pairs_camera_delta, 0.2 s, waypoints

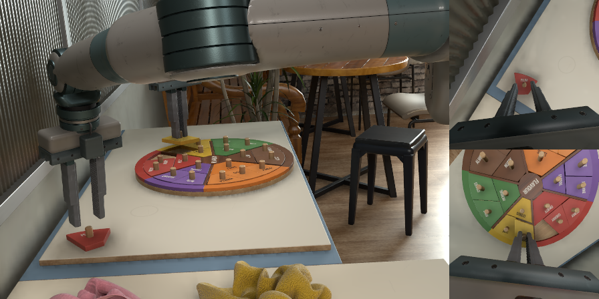R -115 -44 1410, 6 96 28, -76 23 -61, 12. L -241 114 965, -3 92 38, 74 -24 63, 35. Base. Camera 1198, -6 -96 -29

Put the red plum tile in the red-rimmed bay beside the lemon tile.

R: position x=+1 y=+12 z=+4 rotation rx=-0.2 ry=-1.1 rz=+5.3 grip=-12 | L: position x=+0 y=+0 z=+0 | base forward=+0 left=+0 turn_left=+0.0
